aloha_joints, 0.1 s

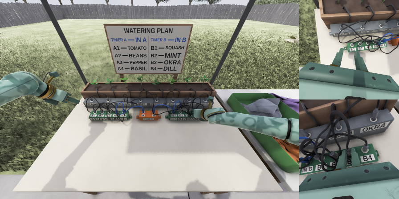R joints 76 56 -100 99 32 -52 95, 593 -313 61, 73 -2 -68, -1 -100 2, 15. L joints 69 72 -61 96 101 -73 23, 556 419 195, 47 -16 -87, -34 -94 -1, 34. Torso joints 314. Base. Head 0 43. Camera 155 1 575, 73 0 -68, 0 -100 0
[1.211, 1.262, -1.070, 1.678, 1.759, -1.279, 0.393, 0.31, 1.329, 0.975, -1.748, 1.732, 0.567, -0.900, 1.658, 0.13, 0.314, 0.000, 0.000, 0.000, -0.002, 0.750]

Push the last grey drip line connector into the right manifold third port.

[1.215, 1.260, -1.069, 1.677, 1.761, -1.284, 0.395, 0.31, 1.345, 0.970, -1.761, 1.723, 0.625, -0.895, 1.619, 0.00, 0.313, 0.000, 0.000, 0.000, -0.002, 0.750]
